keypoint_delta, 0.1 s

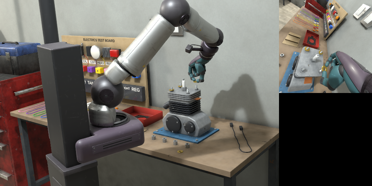R 219 425 1674, -1 100 0, -42 0 91, 8, tips 18 30 107, 18 61 108, 7 45 64, -10 41 58, -22 41 52. Base. Camera 1451, -2 26 97, 100 7 0

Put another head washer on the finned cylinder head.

R500509500498499509505499494t500503498i500495497m500500500r500500500l501499501 B500500500
